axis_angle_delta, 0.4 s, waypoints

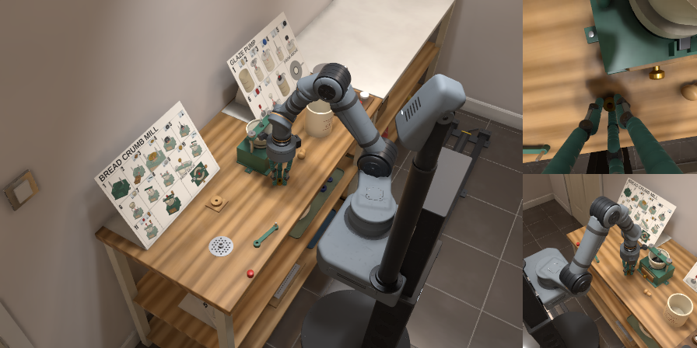R 432 -111 23, 0 0 -100, 51 -86 0, 25. Base. Camera -157 994 1423, 35 -58 -74, -86 -52 0

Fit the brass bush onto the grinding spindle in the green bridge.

position: 4.5 -3.3 13.5; rotation: -0.98 -0.19 -0.09 0.5; gripper: 1.5
base: 0.0 0.0 0.0
